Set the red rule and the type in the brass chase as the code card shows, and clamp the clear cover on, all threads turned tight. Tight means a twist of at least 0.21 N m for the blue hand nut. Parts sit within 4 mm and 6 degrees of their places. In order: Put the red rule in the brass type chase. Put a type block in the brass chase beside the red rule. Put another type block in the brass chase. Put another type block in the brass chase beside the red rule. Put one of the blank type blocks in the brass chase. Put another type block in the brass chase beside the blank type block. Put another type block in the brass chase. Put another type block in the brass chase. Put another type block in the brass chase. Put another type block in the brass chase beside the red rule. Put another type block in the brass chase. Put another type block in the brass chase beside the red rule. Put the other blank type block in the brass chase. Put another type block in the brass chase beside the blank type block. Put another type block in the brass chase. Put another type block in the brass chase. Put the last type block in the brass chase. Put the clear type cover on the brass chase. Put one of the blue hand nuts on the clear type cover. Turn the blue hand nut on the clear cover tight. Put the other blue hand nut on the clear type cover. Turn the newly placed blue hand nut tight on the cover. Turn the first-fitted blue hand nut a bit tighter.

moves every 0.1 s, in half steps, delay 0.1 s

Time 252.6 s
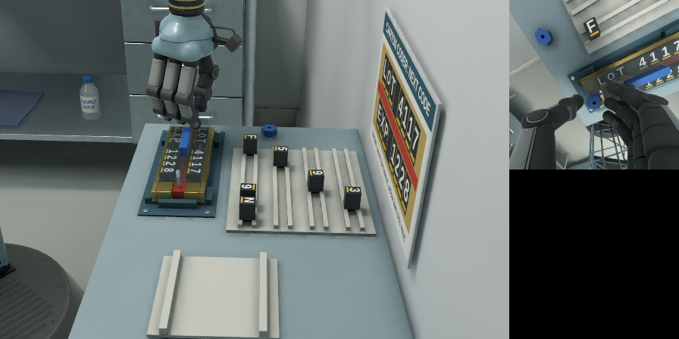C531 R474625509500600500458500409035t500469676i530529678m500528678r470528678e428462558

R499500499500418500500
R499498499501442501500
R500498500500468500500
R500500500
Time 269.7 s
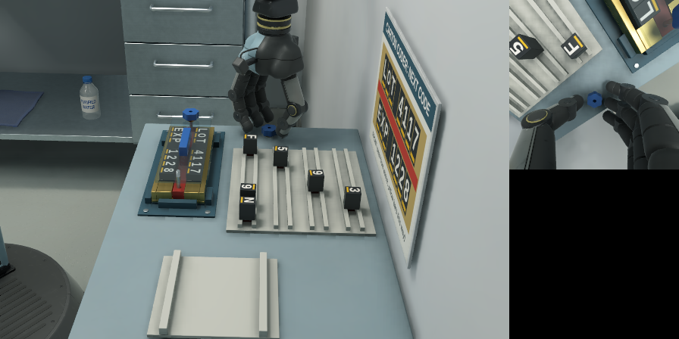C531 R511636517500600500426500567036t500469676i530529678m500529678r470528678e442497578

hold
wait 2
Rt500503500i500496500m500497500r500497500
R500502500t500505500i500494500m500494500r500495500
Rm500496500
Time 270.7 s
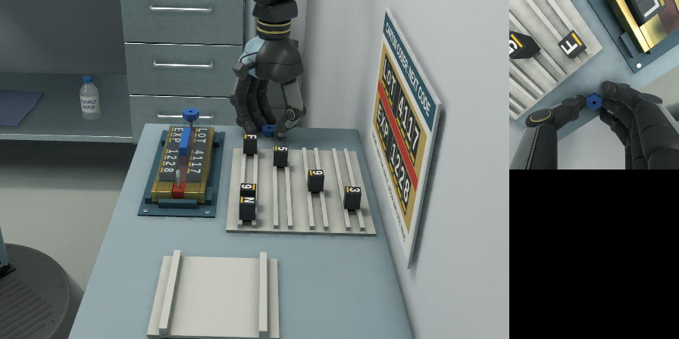C531 R511637517500600500426500567024t500475676i530521678m500523678r470521678e443497578

R499448499t500503498i500498499m500499499
R496414496500494500500t500505498i500497499m500497499r500499499
R493396487500484500500t500506498m500495499r500498499
R481422468500460500500i500497499r500497499
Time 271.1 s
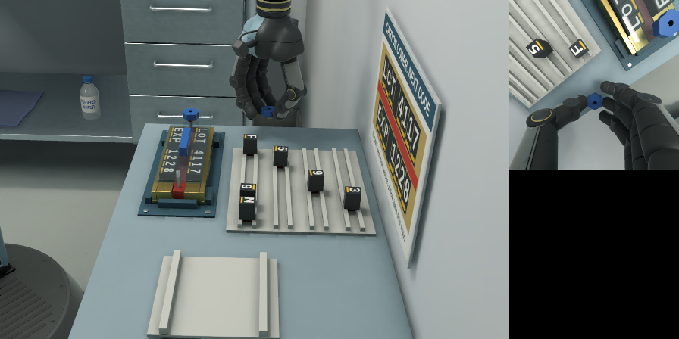C531 R511624517500600500423500564023t500478675i530519678m500524678r470520678e440491579

R468466453500438500500t500505499m500494499e489436442
R463492441501426501500e496444426
R462496440501422501500i500498500m500493498e497454428
R460498444499422501500m500492498r500499500e496462432
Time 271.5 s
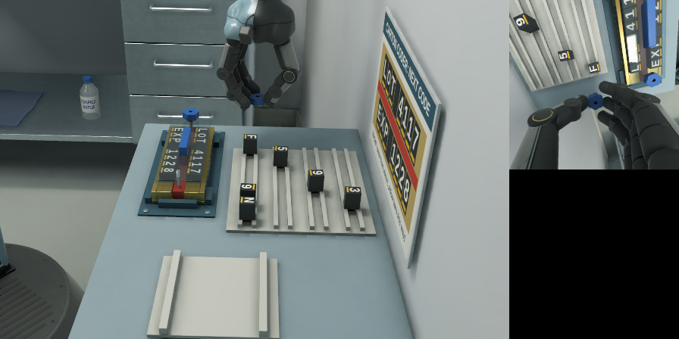C531 R504617507500600500403500525022t500479675i530517677m500524678r470518677e436477569

R460500444499420501500r500498500e493462432
R460500441500420500500t500505499
R459500440501418501500i500499500
R459498440500418500500
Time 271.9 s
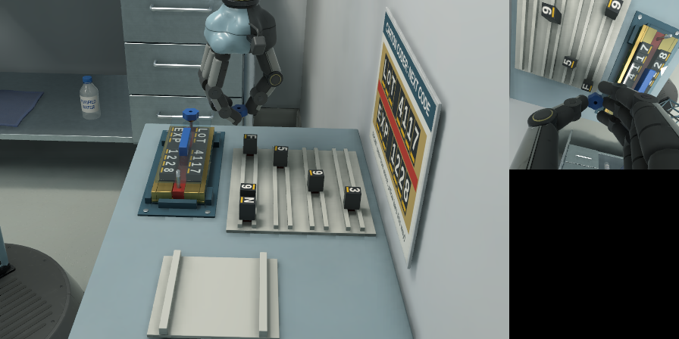C531 R496617495500600500406501467022t500479675i530515677m500524678r470516677e435469554

R459498440500416500500m500493498
R457500438500416500500t500503499m500494498r500501500
R459500437500416503500t500502500i500501501
R459500437500416503500t500501500i500502501m500495499r500502501
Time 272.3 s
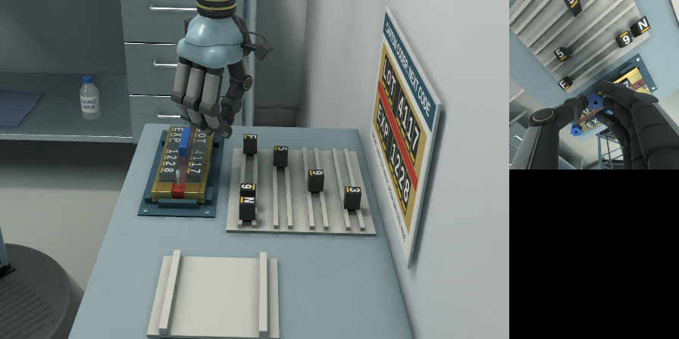C531 R487617482500600500442500419022t500479676i530514677m500524679r470516677e432462537

R456500440500414500500
R456500437501412499500t500501500m500496499
R456498437501412501500i500501500r500501500
R457500438501416501500
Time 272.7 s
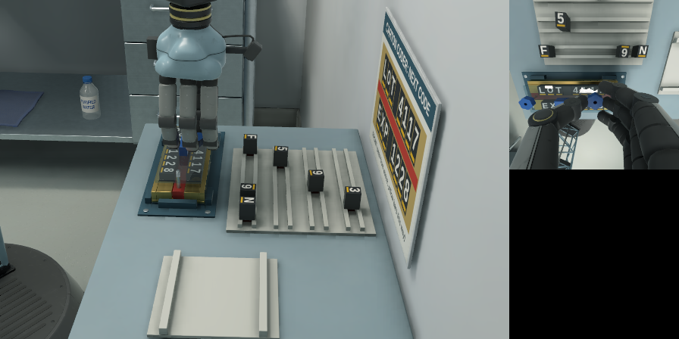C531 R478617469500600500502500400023t500478676i530516678m500524679r470518678e427457519

R463502447500424500500t500501499i500501500
R473508460500446500500m500497499
R484514477500468500500
R493512490500484500500
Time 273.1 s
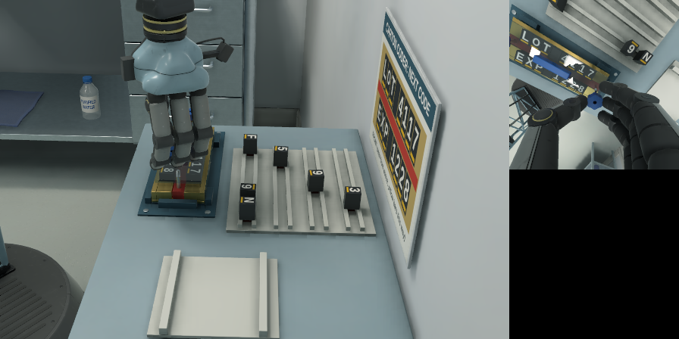C531 R472618459500600500547500412023t500477676i530517678m500523678r470519678e421455505

Rt500504499i500499500m500495499r500499500
Rt500506498i500498499m500494498r500498499
R501500501
hold
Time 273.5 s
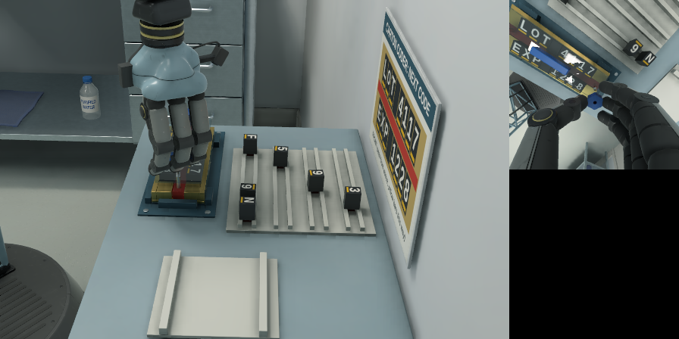C531 R471619458500600500552500414022t500478676i530516677m500523678r470518677e421456502

Rt500504499
R501500501m500493498
R506502503t500505498
R508504506
R508504506
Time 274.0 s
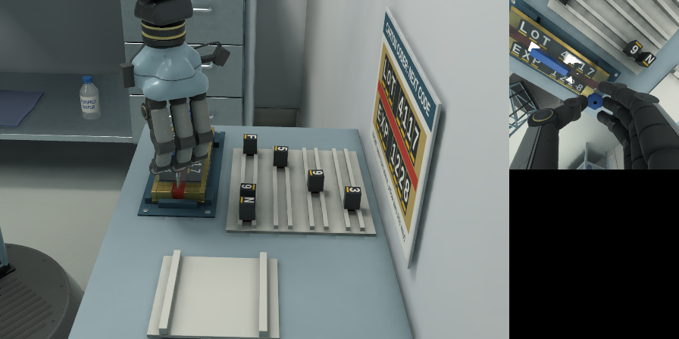C531 R472619459500600500551500414022t500478676i530515677m500523678r470517677e421456502

R510504504t500505499
R508506503i500499500m500492498r500499500
R504508502
R500508500
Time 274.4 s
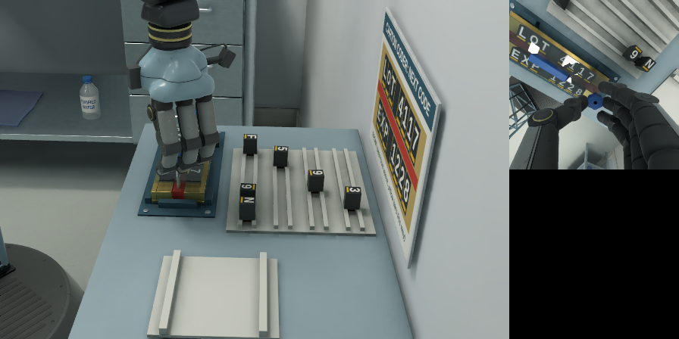C531 R474621460500600500551500414022t500478676i530515677m500523678r470517677e423457503

R497506500t500504498m500494498
R499508501t500503499i500501500r500501500
R499508501t500502500m500495499r500502501
R500508500t500501500i500502501
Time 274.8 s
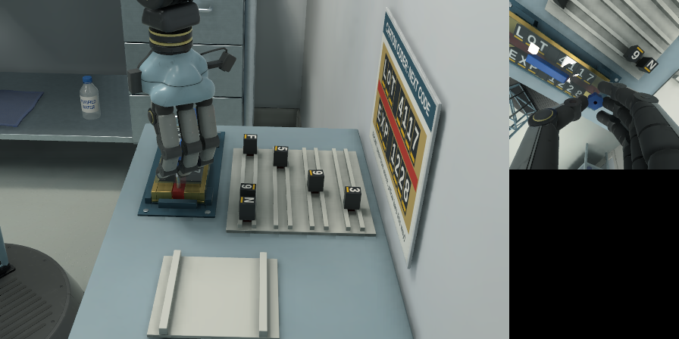C531 R474622460500600500551500414022t500478676i530515677m500523678r470516677e423458503

R499508499
R499508499m500496499
hold
R500500500t500501499i500501500m500497499r500501500
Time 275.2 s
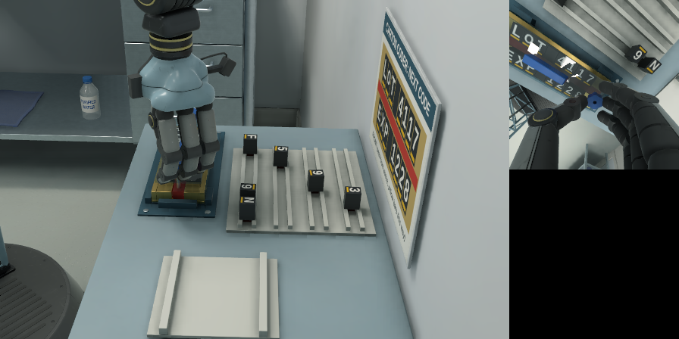C531 R474624460500600500551500414023t500477676i530516678m500523679r470518678e424459502

hold
hold
R500500500500504500500
R500500500500508500500t500505499i500498500m500495499r500499500
R500500500500518500500t500507498i500497499m500494498r500497499
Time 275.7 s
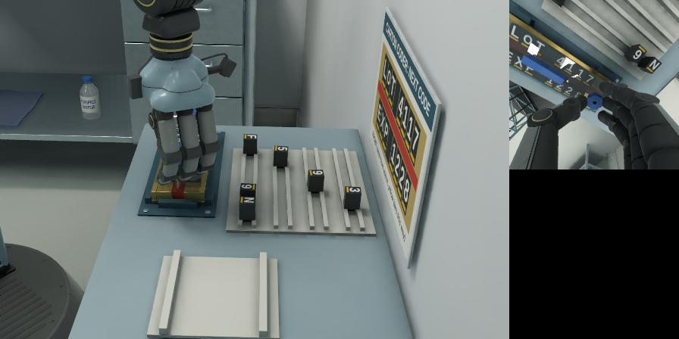C531 R474624460500600500550500413023t500477676i530517678m500523678r470519678e424459502

R500500500500526500500t500508498m500493498
R500500500500542500500t500507498
R500500500500558500500t500505498m500495498r500500501
R501500501500578500500t500503499i500501501m500496499r500501501e524512549
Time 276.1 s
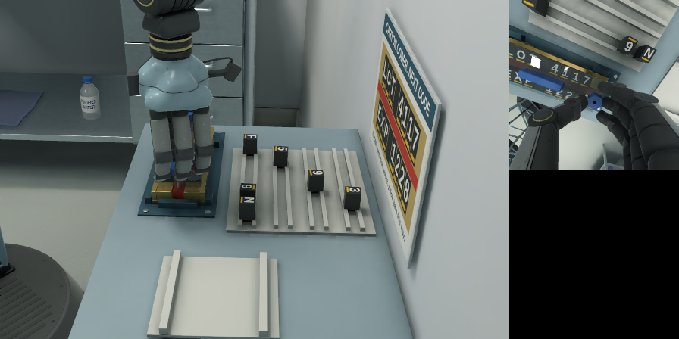C531 R474624460500600500527500404022t500478676i530515677m500523678r470516677e426460505

R501498501500594500500t500502499r500502501
R503498500500604500500i500502500m500496499
R501500499500606500500t500501500i500501500m500496499
R501500499497606500500i500501500r500501500
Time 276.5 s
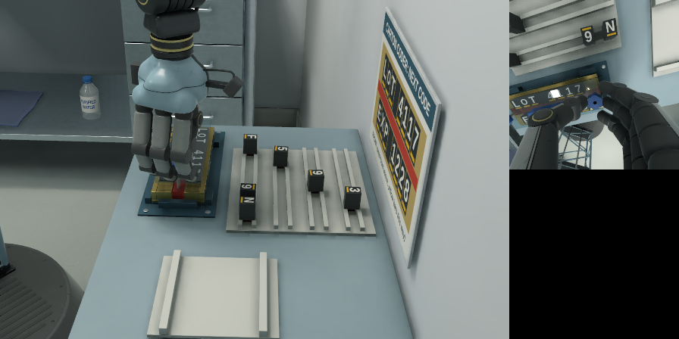C531 R474624460500600501459501409023t500477676i530516678m500523679r470518678e431463515

R501500499497604500500
R501500501500602500500t500503499m500496499
R500500500500600500500
R500498500500598500500t500502499m500496499
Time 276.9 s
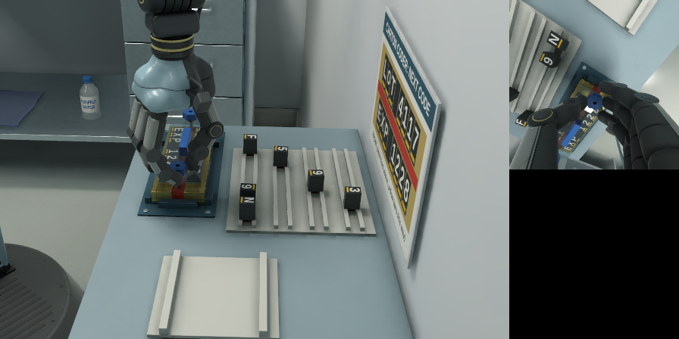C531 R474624460500600501408500462023t500477676i530516678m500523679r470518678e436468525

R500500500500596500500
R501500499500596500500
R501500499500596500500
R500498500499594501500t500503499m500495498
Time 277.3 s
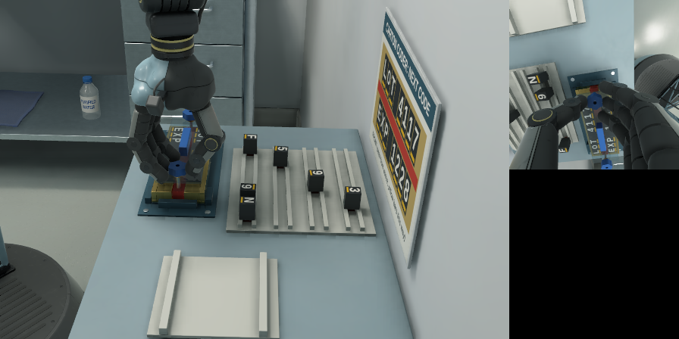C531 R474624460500600501405500531024t500477676i530516678m500524679r470518678e440474534

R500500500497592500500r500499500
R500500500499590499500t500504499m500494498
R500500500500590500500i500499500
R499500499500590500500
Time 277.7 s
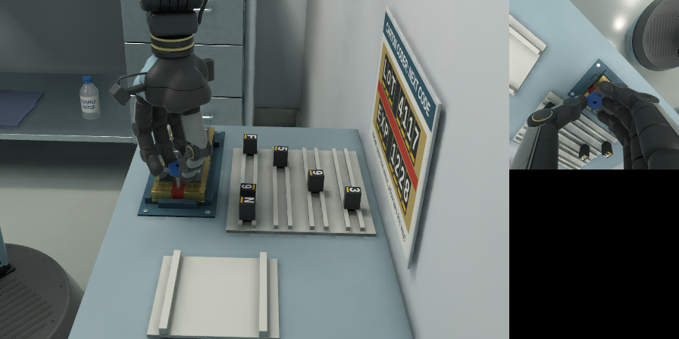C531 R474624460500600500445500583023t500477676i530516678m500523678r470518678e444480542

R500500500500590500500
R500498500500590500500m500495499
R499500499500590500500t500503499i500501500
R499500501499588499500t500502499m500496499r500501500
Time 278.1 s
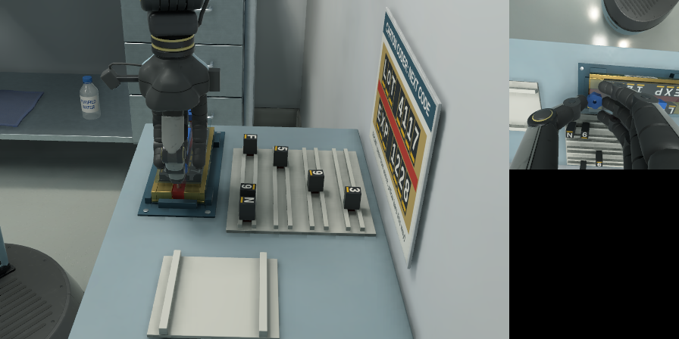C531 R474624459500600500508500600023t500477676i530516678m500523679r470518678e446487548

R499500501499586499500
R499500501500586500500
R499500501500586500500t500504499m500496499
R499498501500586500500t500506498i500499499m500495498r500499499
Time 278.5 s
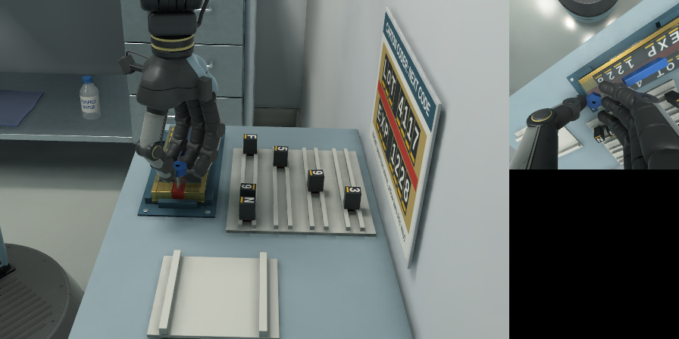C531 R474624459500600500565500576024t500476676i530516678m500523678r470518678e448492554

R499500501500586500500t500507498i500498499r500498499
R499500501500586500500
R499500501499586499500t500508498m500494499
R499498501500586497500i500499500m500494498r500499500
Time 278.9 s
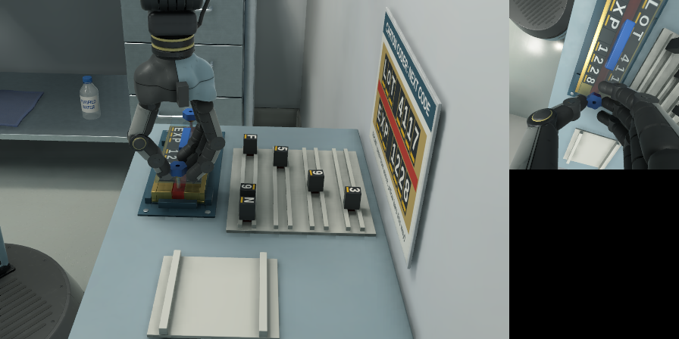C531 R474624459499600500597501523023t500477676i530515677m500523678r470517677e450498557

R500498503501586499500
R501500501500586500500t500506498m500494498e505528517
R503500503500586500500t500504498i500501500m500495498r500501500
R501500504500582500500t500503499m500495499
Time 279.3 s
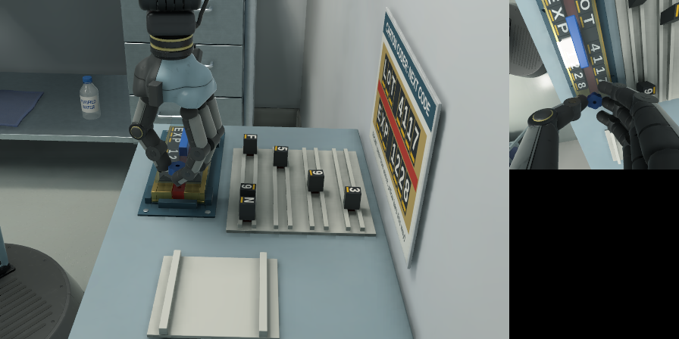C531 R474624460500600500592500461022t500477676i530514677m500523678r470516677e451503560

R501498501500568500500i500502501m500496499r500502501
R500498500500548500500
R500500500500524500500m500494498
R500500500m500495499
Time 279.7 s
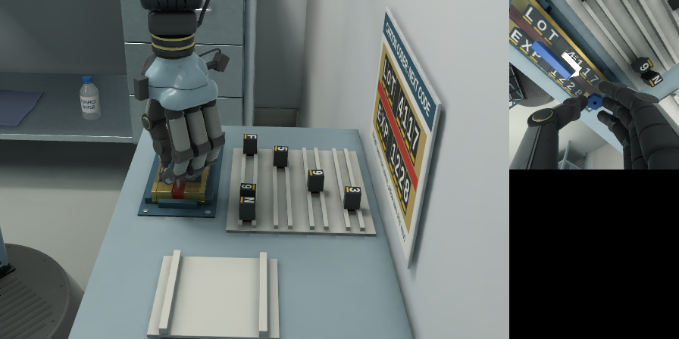C531 R474624460499600500567500426023t500477676i530516678m500523679r470518678e451506562

hold
Rt500503499
Rt500502500m500497499
R500498500500496500500t500501500m500499500
R500498500500492500500t500499500m500501500
R499498499500486500500i500501500r500501500
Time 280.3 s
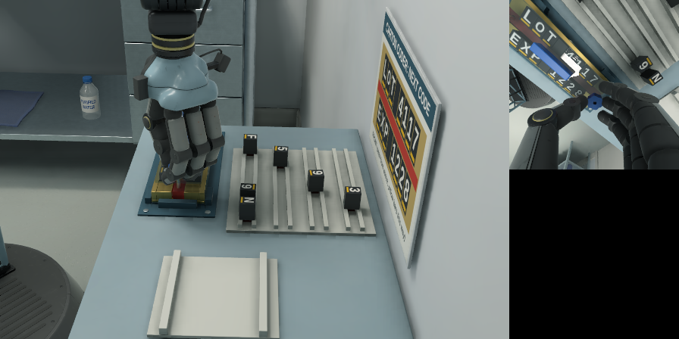C531 R474624460499600500567500426024t500477676i530516678m500523679r470518678e451506562

R499498499501474499500t500499500i500502500m500501500r500502500
R499500499500454500500t500499500m500501500
R500500497500436500500t500496500i500504500m500504500r500504500e499492496
R500500497500424500500t500493499i500510500m500507499r500508500
